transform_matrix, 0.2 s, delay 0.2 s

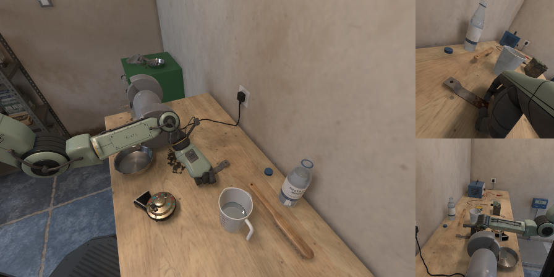R 446 -493 898, 13 -12 -98, -56 -83 3, 9, tips 23 35 129, 24 74 131, 8 52 80, -13 50 71. Camera 50 -651 1513, 68 25 -69, 35 -94 0
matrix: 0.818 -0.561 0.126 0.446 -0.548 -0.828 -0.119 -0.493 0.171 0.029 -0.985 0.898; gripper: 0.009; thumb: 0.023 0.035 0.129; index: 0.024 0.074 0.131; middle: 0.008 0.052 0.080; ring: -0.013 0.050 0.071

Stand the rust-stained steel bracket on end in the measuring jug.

matrix: 0.819 -0.560 0.126 0.447 -0.548 -0.828 -0.120 -0.493 0.171 0.029 -0.985 0.909; gripper: 0.000; thumb: 0.022 0.037 0.128; index: 0.025 0.070 0.129; middle: 0.008 0.054 0.078; ring: -0.013 0.051 0.069
